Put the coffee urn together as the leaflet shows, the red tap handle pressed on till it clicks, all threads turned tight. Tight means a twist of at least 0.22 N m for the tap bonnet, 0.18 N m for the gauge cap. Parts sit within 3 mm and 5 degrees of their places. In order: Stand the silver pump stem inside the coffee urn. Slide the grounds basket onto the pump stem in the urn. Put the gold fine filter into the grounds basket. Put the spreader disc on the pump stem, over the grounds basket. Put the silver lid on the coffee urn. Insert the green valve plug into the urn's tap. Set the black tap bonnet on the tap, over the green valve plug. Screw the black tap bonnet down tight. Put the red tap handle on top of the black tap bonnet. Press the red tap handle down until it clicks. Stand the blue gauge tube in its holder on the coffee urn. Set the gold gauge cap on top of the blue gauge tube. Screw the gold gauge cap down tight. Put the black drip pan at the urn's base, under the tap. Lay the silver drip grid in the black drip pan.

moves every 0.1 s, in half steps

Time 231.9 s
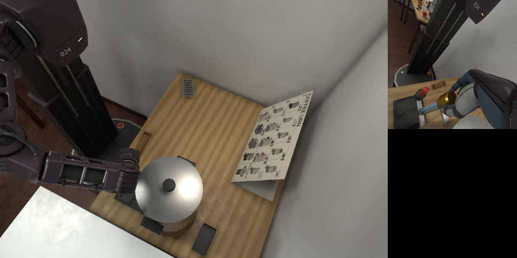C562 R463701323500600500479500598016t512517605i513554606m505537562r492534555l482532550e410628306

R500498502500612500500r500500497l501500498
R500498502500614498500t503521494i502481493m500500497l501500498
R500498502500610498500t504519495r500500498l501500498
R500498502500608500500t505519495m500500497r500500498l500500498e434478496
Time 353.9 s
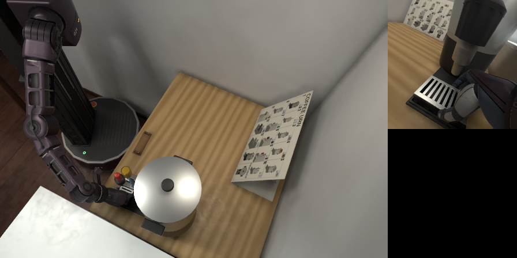C562 R448775322513593536594500466035t514507605i513571605m505537553r492536547l482535543e383710361

hold
hold
R500498502t500527495
hold
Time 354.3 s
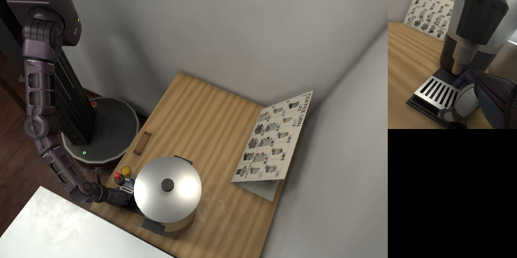C562 R448775322513593536594500466035t514507605i513571605m505537553r492536547l482535543e383710361

hold
hold
hold
hold
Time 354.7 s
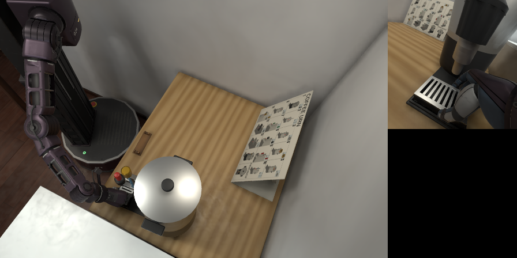C562 R448775322513593535594500466035t514507604i513571605m505537553r492536547l482535543e383710361

R500500504t500515499i501485499
Rt500501500i500499500
Rt500498500i500502500
Rt500496500i500504500
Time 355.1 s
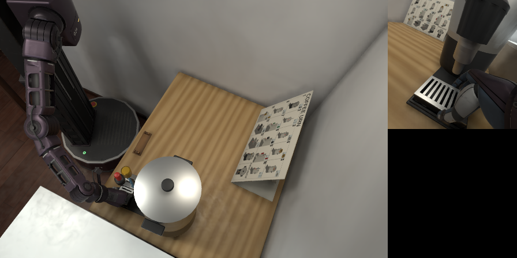C562 R448775322513593536594500466038t514504604i513573605m505537553r492536547l482535543e383710361

Rt500491500i500508500m500500502r500500501l500500501
Rt499487499i500513499m500500505r500498503l500499503
Rt499492500i500508500r500497504
Rm500500505r500499504l501498504
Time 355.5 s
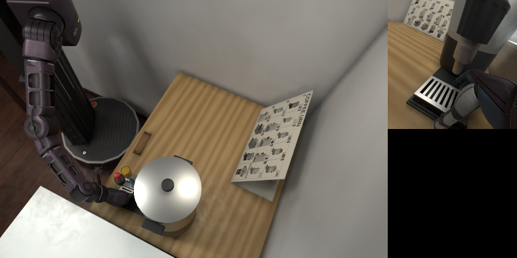C562 R448775322513593535594500466056t513492604i513586605m505537558r492534551l482534545e383710361

Rt500501500m500499504r500500503l500500503
R500496504m500499504r500500502
R500486504r500500502l500500501
R498476502r500500503l501499502
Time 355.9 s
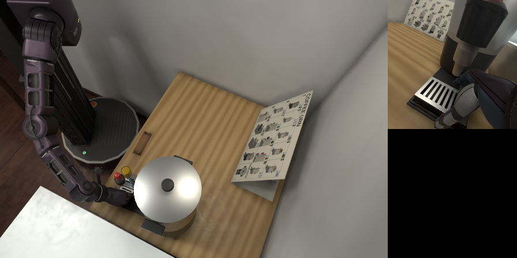C562 R448774322513593535594500466054t513494604i513585605m505536562r492534553l482534548e382709361

R486472499
R470474500
R449478511
R433480524
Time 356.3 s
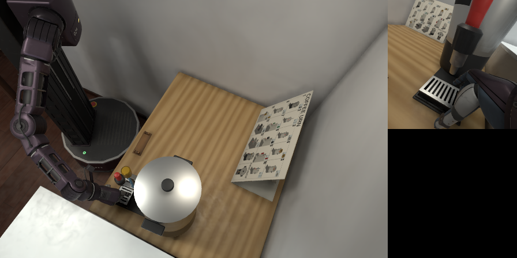C562 R443769322513593535594500466054t513494604i513585605m505536562r492534556l482533550e374706360

R428476533
R430466534
R442452536
R458440533e433480520
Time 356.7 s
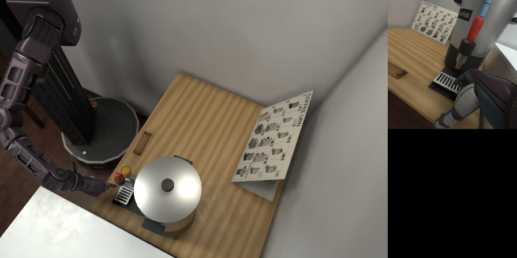C562 R428761329513593535594500466054t513494604i513585605m505536562r492534556l482533550e355702363

R468432532e443492526
R472428530e454506529
R474426532e460512531
R476428530e468516530
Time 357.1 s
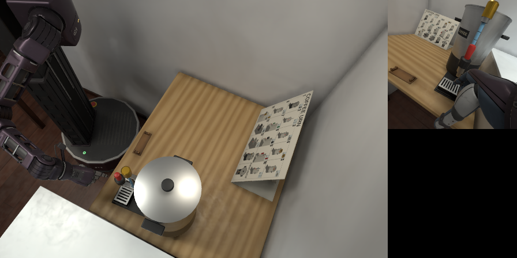C562 R422746335513593535594500466054t513494604i513585605m505536562r492534556l482533550e344701368

R478438525e480518525
R483452521e489516519
R491470515e495510510
R497482508
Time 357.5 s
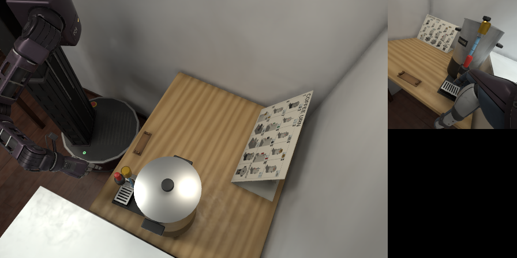C562 R418738338513593535594500466054t513494604i513585605m505536562r492534556l482533550e341704373

hold
hold
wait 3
R504500504
hold
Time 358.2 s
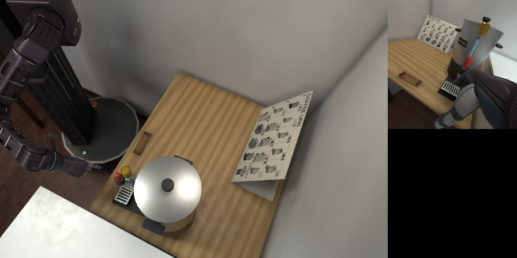C562 R418737338513593535594500466054t513494604i513585605m505536562r492534556l482533550e340704372

R504500502
hold
hold
hold
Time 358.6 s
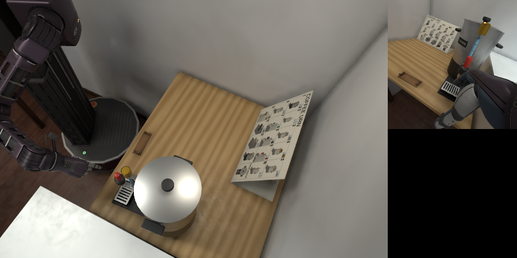C562 R419737338513593535594500466054t513494604i513585605m505536562r492534556l482533550e341704372

hold
hold
hold
hold
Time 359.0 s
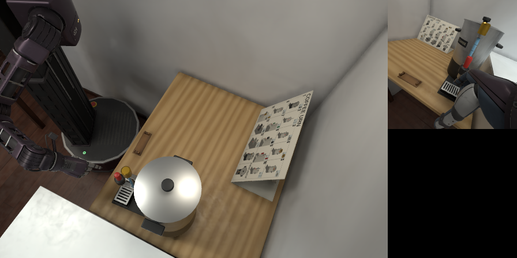C562 R419737338513593535594500466054t513494604i513585605m505536562r492534556l482533550e341704372

hold
hold
hold
hold
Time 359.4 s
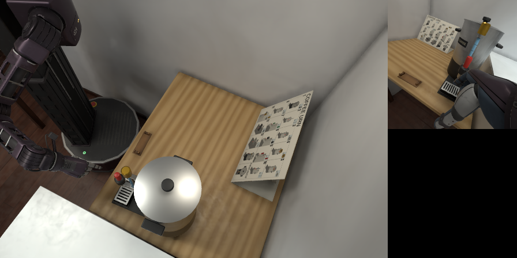C562 R419737338513593535594500466054t513494604i513585605m505536562r492534556l482533550e341704372

done
